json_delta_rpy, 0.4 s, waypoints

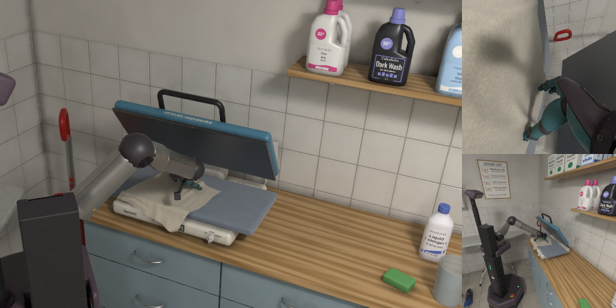R 396 -522 105, 43 -53 -73, 80 59 5, 96, tips 15 -12 122, 20 97 126, 4 106 125, -12 107 121, -28 104 102. Camera -1284 39 1134, 82 -36 -45, -38 -92 5

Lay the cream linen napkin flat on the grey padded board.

{"arm": {"position": {"x": 1.6, "y": -4.4, "z": -4.3}, "rotation": {"roll": -0.9, "pitch": 0.7, "yaw": 0.1}, "grip": 0.98, "thumb": {"thumb_x": 1.1, "thumb_y": 2.0, "thumb_z": 0.0}, "index": {"index_x": 3.4, "index_y": -0.8, "index_z": -0.3}, "middle": {"middle_x": -0.6, "middle_y": 0.4, "middle_z": -0.3}, "ring": {"ring_x": 0.1, "ring_y": 0.0, "ring_z": 0.0}, "little": {"little_x": 0.1, "little_y": 0.2, "little_z": 0.0}}}
